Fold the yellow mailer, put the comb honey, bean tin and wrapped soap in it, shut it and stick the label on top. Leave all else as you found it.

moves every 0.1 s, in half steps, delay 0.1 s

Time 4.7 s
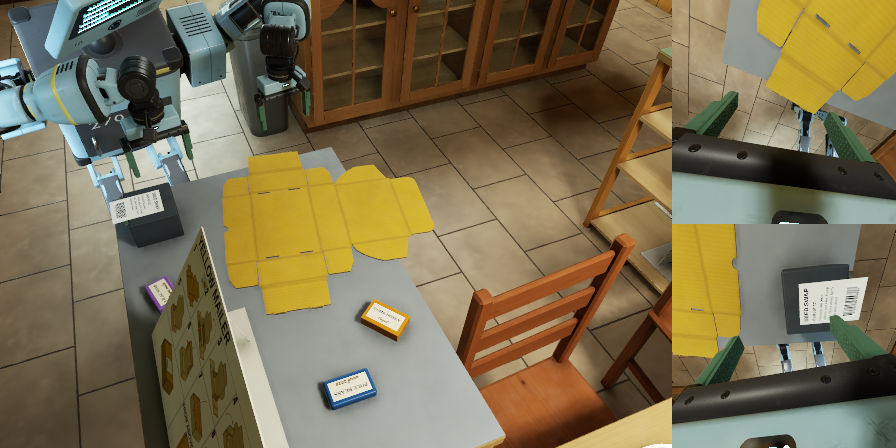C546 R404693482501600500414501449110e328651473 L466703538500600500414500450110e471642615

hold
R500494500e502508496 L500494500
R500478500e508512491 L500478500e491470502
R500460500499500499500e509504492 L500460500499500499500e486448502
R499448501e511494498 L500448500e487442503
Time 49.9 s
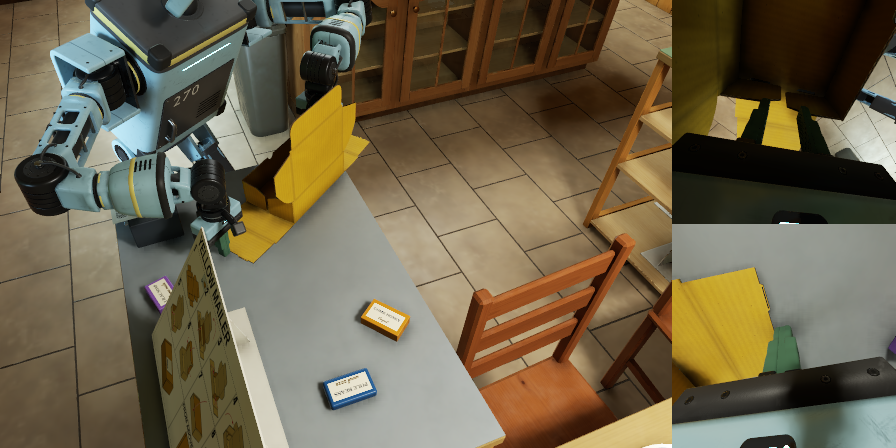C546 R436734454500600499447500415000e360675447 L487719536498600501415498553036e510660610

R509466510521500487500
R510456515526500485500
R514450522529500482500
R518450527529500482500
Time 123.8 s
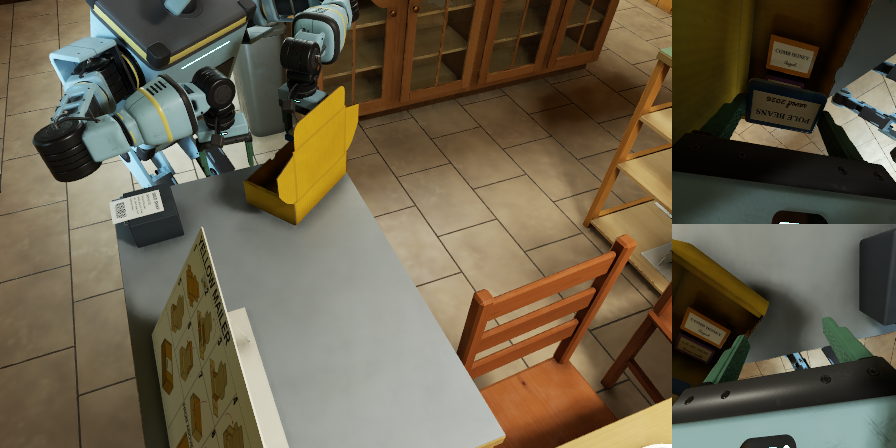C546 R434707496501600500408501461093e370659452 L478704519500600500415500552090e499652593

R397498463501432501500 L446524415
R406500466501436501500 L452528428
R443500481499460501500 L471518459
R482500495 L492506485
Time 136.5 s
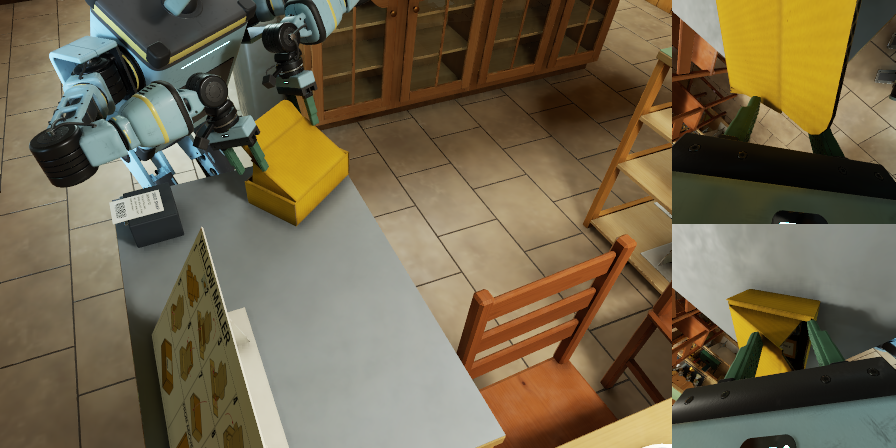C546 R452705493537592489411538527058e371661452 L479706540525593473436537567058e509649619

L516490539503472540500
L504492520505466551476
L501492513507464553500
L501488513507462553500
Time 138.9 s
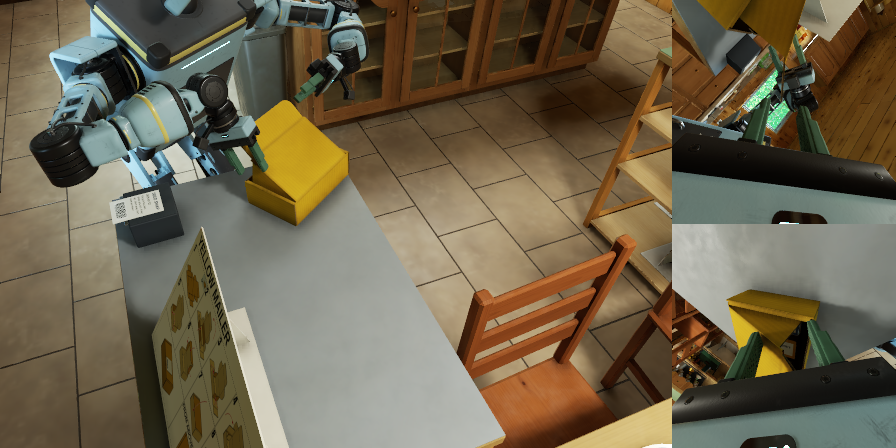C546 R452706493536593489411538527057e371661452 L474691551445501417546417469034e502696673

hold
hold
L490504482506500510500e505512482
L479506468512500519500e509518468
L477504465510500515500e509520465
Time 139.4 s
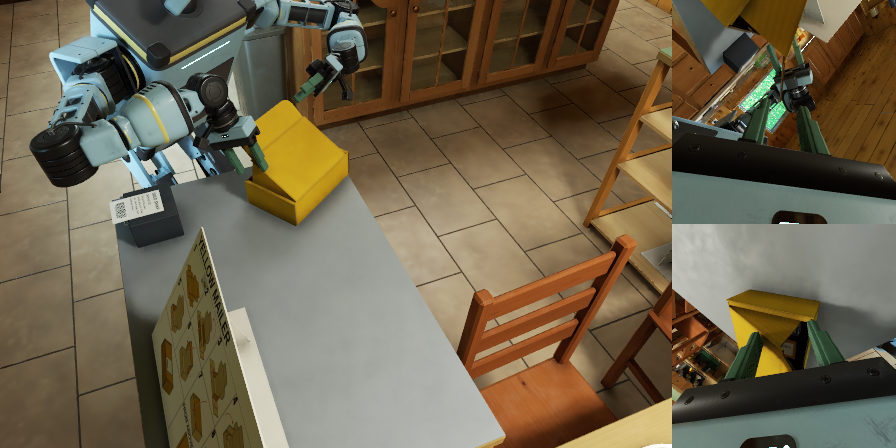C546 R452706493536593489411538527058e371661452 L474691549445500416549419468034e502697672

L479502468508500509500e508516466
L481502469e509510468
L483500472501500501466e510504472
L488500484e507502483
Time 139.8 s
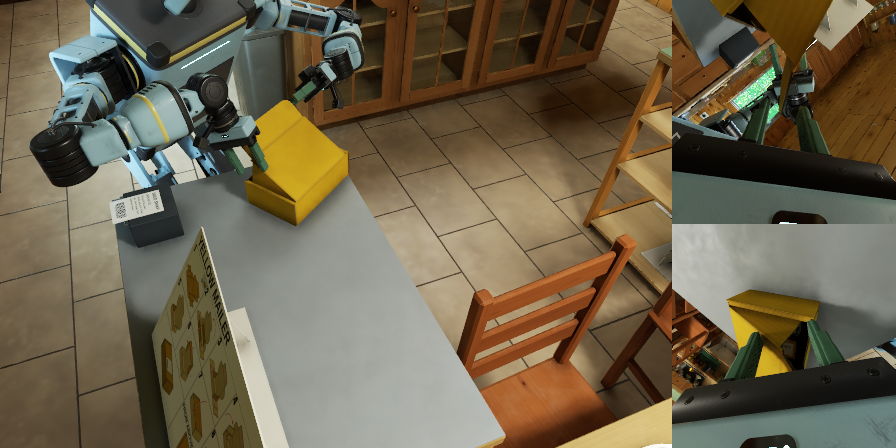C546 R452706493536593489411538527057e371661452 L469692542445500416556426463034e504701664

Le502500496
L500500500
hold
hold
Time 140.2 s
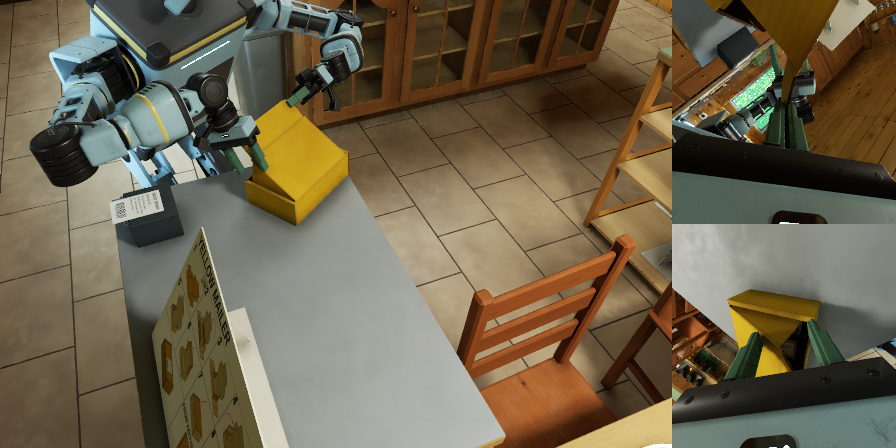C546 R452705493536593489411538527058e371661452 L467692540445500416556426463002e505701662

L500502500496500496500
L497508503484500479500
L493516507473500460500
L491522505468500451500
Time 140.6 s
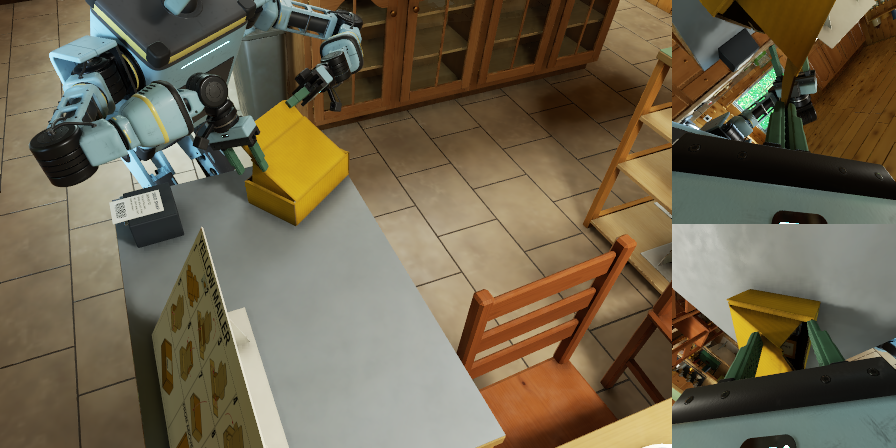C546 R452706493536592489411538527058e371661452 L467692540445500417553423465002e504703662

L493522504468500451500e487526506
L494522502468498451500
L496522501466498450500
L500522500468500448500
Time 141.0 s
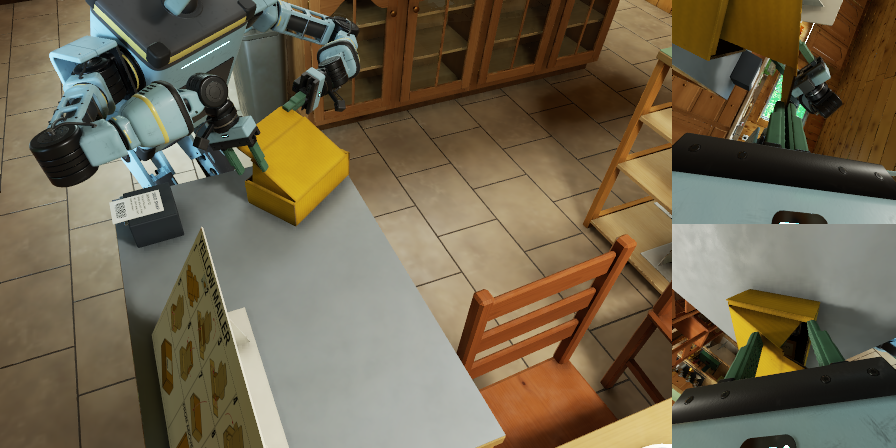C546 R452706493536593489411538527058e371661452 L465697542445500416518402488002e501709663

L501522499469500450500
L503522497466500450500
L504522496466500450500
L506520495466500450500e483528493
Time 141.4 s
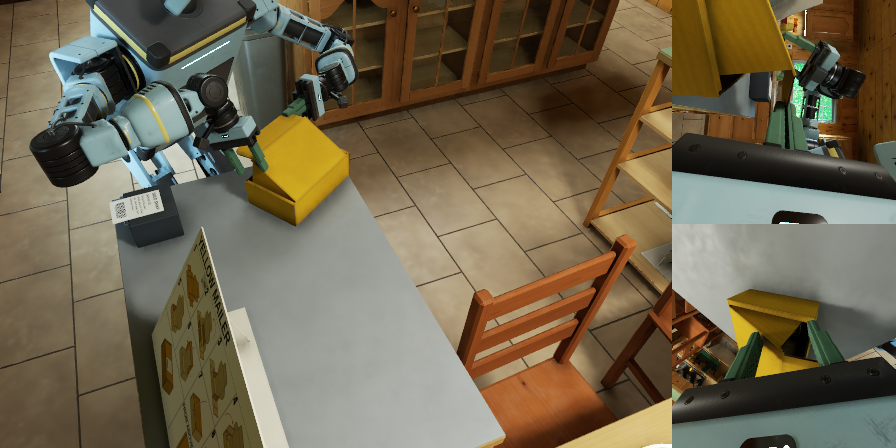C546 R452706493536593489411538527058e371661452 L465702541445500417482402512002e496717663

L507520493465498448500
L509518492465498448500
L510516491468500448500
L513514491466500450500
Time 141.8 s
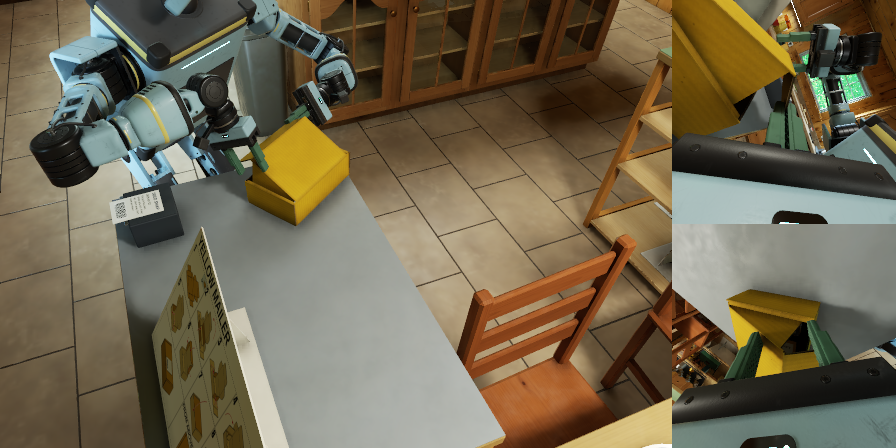C546 R452706493536593489411538527058e371661452 L467706541445500416452418532002e492723661

L515514490466500450500
L516510488466500450500e487520482
L515508490469500453500e491516484
L509504492479498470500e494510490
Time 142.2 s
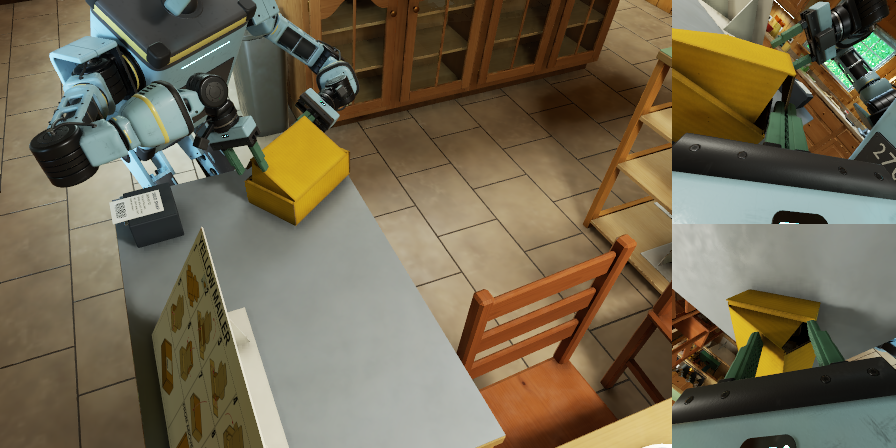C546 R452706493536593489411538527058e371661452 L470709538445500417427451548002e488729657

L503502497e497504497
Le499500499
hold
R500496497
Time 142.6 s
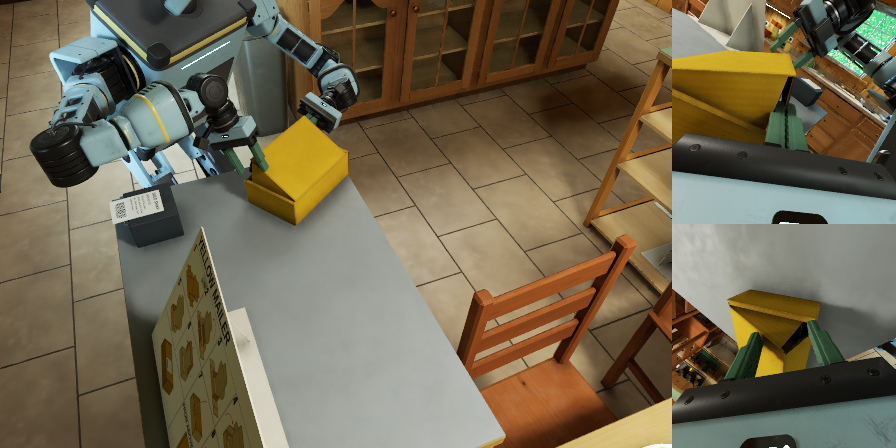C546 R452706493536593489411538527058e371661452 L472710537445500416420471552002e487730656

R513472478
R518448463500502500460
R492454499500510500460
R459476547500516503460 L499498501503502500500
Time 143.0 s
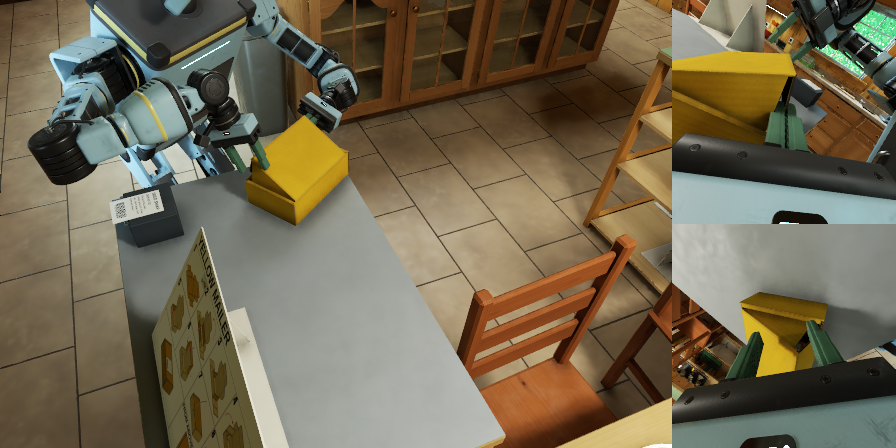C546 R454700489536593489411538527049e371659452 L472710537446499416420471552002e487730656

R455492572500520503465 L496494504513502518500
R471500576501522501500e547472517 L490490506525502534500
R500512578501520501500e575472527 L488486508529502541500
R522522576500520503500e597478537 L487484509530502543500
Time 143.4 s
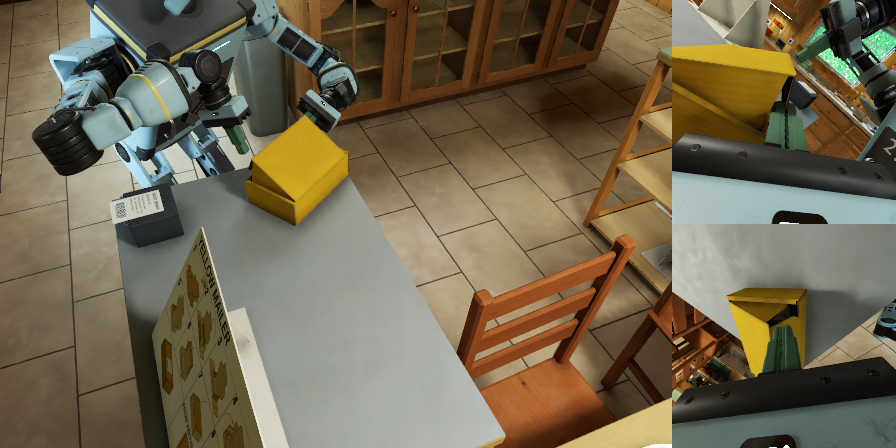C546 R446697502533593485416536540000e376654454 L471709538445499416425455549002e489729657

R537532569500518503500 L490484509529502541500
R540534558501516501500 L491484508526502538520
R525522534501510501500 L496490504516502524500
hold
